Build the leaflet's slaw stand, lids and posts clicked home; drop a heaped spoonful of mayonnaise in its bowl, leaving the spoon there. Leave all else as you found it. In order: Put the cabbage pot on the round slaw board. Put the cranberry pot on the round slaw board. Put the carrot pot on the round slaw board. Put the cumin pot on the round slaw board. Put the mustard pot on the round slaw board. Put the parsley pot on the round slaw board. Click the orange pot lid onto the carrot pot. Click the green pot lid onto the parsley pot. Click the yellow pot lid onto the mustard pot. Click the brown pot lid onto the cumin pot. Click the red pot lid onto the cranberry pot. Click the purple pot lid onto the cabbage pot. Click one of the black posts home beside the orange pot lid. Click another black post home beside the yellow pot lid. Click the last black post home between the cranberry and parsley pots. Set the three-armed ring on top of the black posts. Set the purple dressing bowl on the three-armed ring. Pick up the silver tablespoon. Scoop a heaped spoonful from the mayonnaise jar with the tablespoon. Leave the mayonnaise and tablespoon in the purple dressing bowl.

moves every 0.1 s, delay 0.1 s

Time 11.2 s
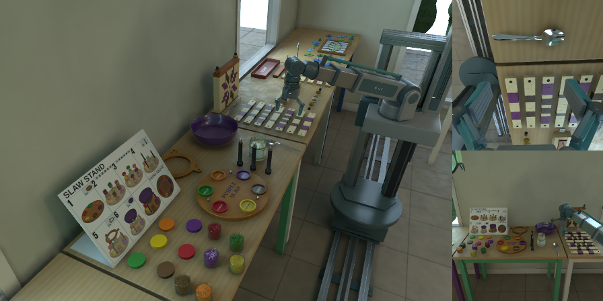C535 R573697607500600500409500542096e598648617

B576500501
B576500501
B576500500
B577500500
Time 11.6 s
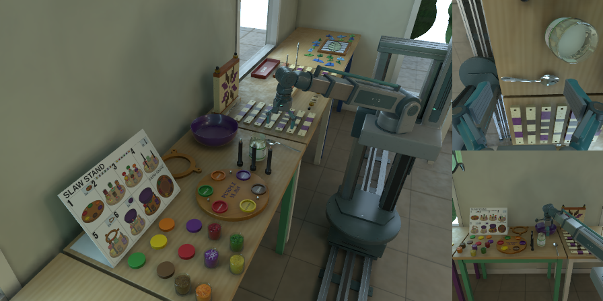C535 R557697574500600500409500542096e580647580

B576500500
B575500500
B574500500
B573500500
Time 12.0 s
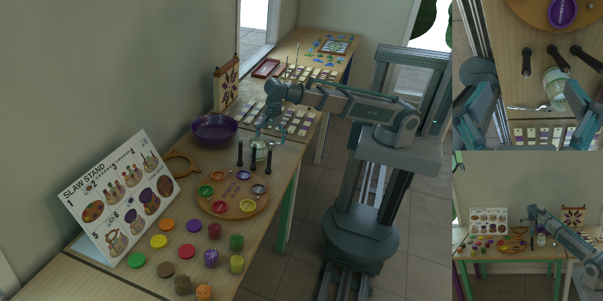C535 R543697544500600500409500542096e566647550

B572500500
B570500500
B568500501
B566500501
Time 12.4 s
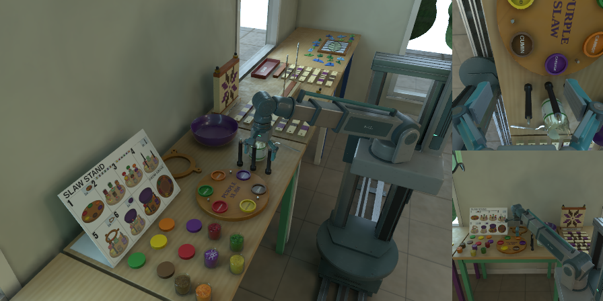C535 R530697517500600500409500542096e554647522

B564500500
B561500500
B558500500
B555500500
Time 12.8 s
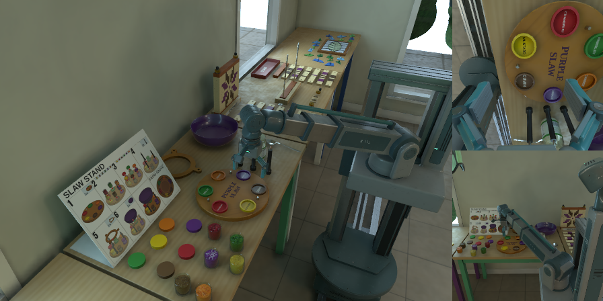C535 R519697492500600500409500542096e542647498

B552500500
B548500500
B545500500
B542500500
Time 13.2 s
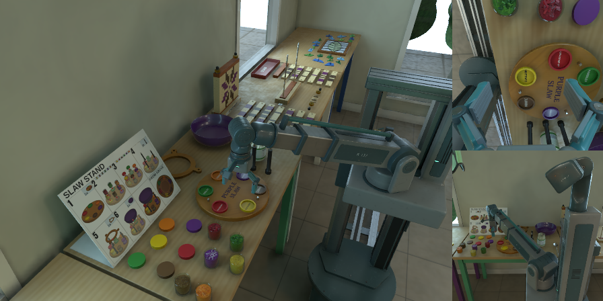C535 R510697473500600500409500542096e534648479

B538500500
B534500500
B529500500
B525500500
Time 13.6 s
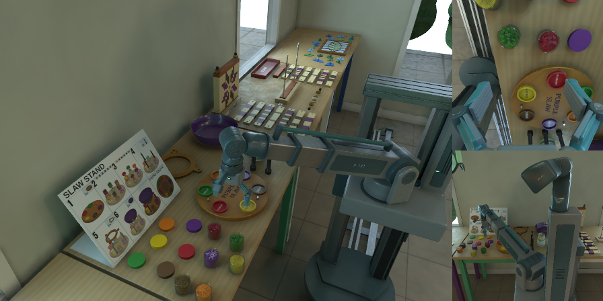C535 R504697460500600500409500542096e527648465

B521500500
B518500500
B513500500
B508500500
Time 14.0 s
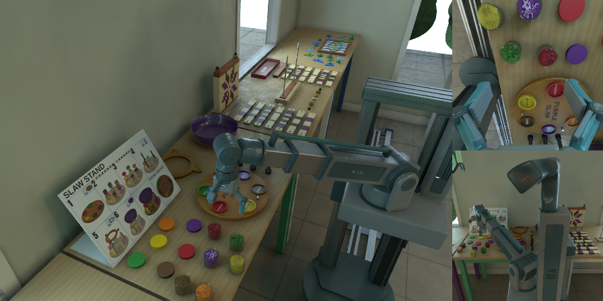C535 R501697452500600500409500542096e524648458

B504500500
hold
hold
hold
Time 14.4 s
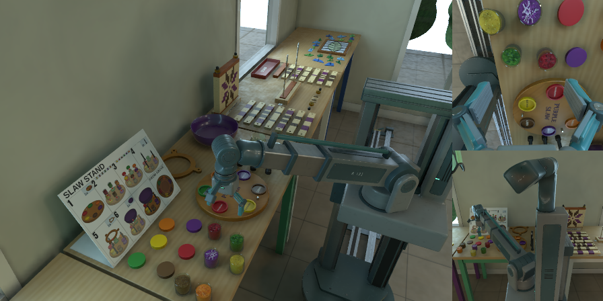C535 R500697452500600500409500542096e524648458

B498500500
B490500500
B476500500
B461500500
